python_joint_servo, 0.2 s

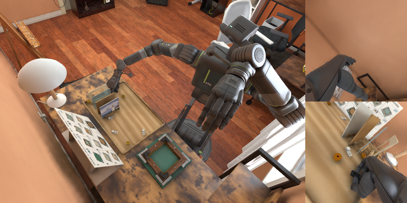R joints 139 126 -146 78 95 -44 -49, 248 -639 0, 1 0 -100, 100 4 1, 4, tips 18 33 106, 18 60 107, 7 44 68, -10 40 60, -21 40 54. L joints 124 13 -66 72 49 -88 51, 567 38 710, 59 0 -81, -81 0 -59, 96, tips 15 12 123, 21 -106 124, 4 -106 125, -13 -107 122, -28 -104 102. Torso joints 321. Base. Camera 893 35 1145, -53 -27 -81, -56 82 8
right.servo_j([2.434, 2.197, -2.545, 1.364, 1.659, -0.765, -0.860])
right.gripper.move(0.004)
right.move_thumb(0.018, 0.033, 0.106)
right.move_index(0.018, 0.060, 0.107)
right.move_middle(0.007, 0.044, 0.068)
right.move_ring(-0.010, 0.040, 0.060)
right.move_little(-0.021, 0.040, 0.054)
left.servo_j([2.159, 0.230, -1.160, 1.249, 0.857, -1.530, 0.887])
left.gripper.move(0.096)
left.move_thumb(0.015, 0.012, 0.123)
left.move_index(0.021, -0.106, 0.124)
left.move_middle(0.004, -0.106, 0.125)
left.move_ring(-0.013, -0.107, 0.122)
left.move_little(-0.028, -0.104, 0.102)
torso.move(0.321)
base.move(0.000, 0.000, 0.000)

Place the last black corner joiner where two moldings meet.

right.servo_j([2.405, 2.190, -2.517, 1.389, 1.655, -0.771, -0.835])
right.gripper.move(0.001)
right.move_thumb(0.018, 0.035, 0.104)
right.move_index(0.018, 0.056, 0.106)
right.move_middle(0.007, 0.044, 0.065)
right.move_ring(-0.010, 0.041, 0.058)
right.move_little(-0.021, 0.040, 0.053)
